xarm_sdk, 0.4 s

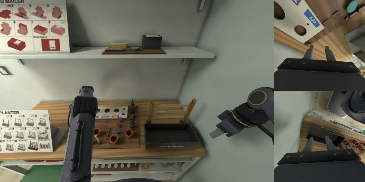R 276 -358 332, 16 7 -99, -43 90 -1, 41. L 635 438 132, 15 38 -91, -74 65 15, 41. Base. Camera 60 -1 720, 81 -1 -59, -1 -100 0
right.set_servo_cartesian([275.7, -358.0, 332.2, -179.7, 9.9, -154.6])
right.set_gripper_position(321)
left.set_servo_cartesian([635.0, 437.7, 131.6, 170.6, 22.6, -134.8])
left.set_gripper_position(314)
base.move(0.0, 0.0, 0.0)

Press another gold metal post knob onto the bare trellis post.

right.set_servo_cartesian([274.4, -357.8, 332.5, -179.9, 9.6, -154.5])
left.set_servo_cartesian([707.6, 447.0, 78.3, 178.1, 29.1, -122.0])
base.move(-0.1, 0.0, 0.0)
